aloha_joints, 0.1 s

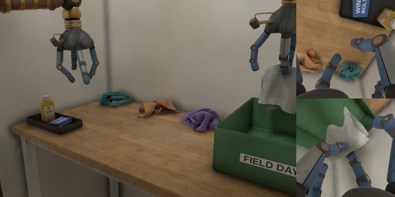R joints 22 14 -1 88 4 -91 -15, 664 -449 245, 20 -1 -98, 97 -11 20, 5, tips 0 -10 179, 85 0 180, -2 14 181, -84 0 180. L joints -56 -14 44 107 9 -92 -21, 488 229 186, 8 0 -100, -82 57 -7, 37, tips 0 28 179, 144 0 160, 0 -28 179, -144 0 159. Torso joints 722. Base. Camera -181 -481 339, 83 50 -25, 52 -86 0
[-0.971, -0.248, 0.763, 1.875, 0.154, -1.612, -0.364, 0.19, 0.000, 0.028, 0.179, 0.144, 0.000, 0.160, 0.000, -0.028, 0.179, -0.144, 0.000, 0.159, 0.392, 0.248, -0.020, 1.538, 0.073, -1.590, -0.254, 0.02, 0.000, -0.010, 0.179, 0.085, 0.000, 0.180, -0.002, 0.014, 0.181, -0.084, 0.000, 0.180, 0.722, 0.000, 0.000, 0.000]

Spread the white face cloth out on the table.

[-0.971, -0.248, 0.763, 1.875, 0.155, -1.612, -0.365, 0.19, 0.000, 0.029, 0.179, 0.146, 0.000, 0.157, 0.000, -0.028, 0.179, -0.146, 0.000, 0.157, 0.402, 0.269, -0.017, 1.481, 0.077, -1.538, -0.298, 0.00, 0.000, -0.008, 0.178, 0.085, 0.000, 0.180, 0.000, 0.010, 0.179, -0.084, 0.000, 0.180, 0.722, 0.000, 0.000, 0.000]
